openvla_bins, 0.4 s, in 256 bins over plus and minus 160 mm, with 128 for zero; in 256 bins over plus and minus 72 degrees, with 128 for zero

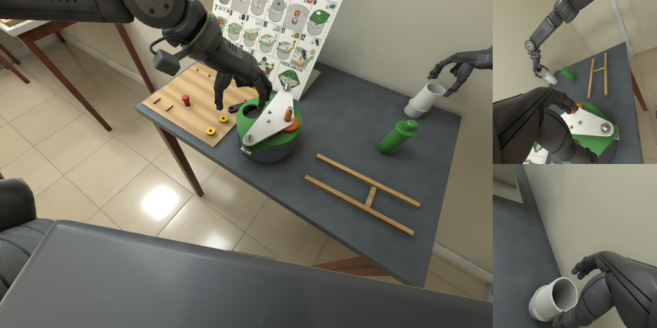R 554 -228 563, 0 49 87, -3 -87 49, 63, tips 13 2 104, 20 77 106, 5 77 105, -9 33 55, -18 33 50. L -10 -116 382, 0 50 87, -100 7 -4, 67, tips 13 2 105, 20 -75 105, 5 -80 105, -9 -34 55, -18 -33 50. Base. Head 10 60. Camera 486, 0 -50 -87

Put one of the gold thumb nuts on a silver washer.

128 128 128 128 128 128 199 128 128 128 128 128 128 128 128 128 128 128 128 128 128 128 88 112 176 128 115 106 128 128 120 128 128 134 128 128 137 128 128 128 128 128 128 128 128 128 128 128 128
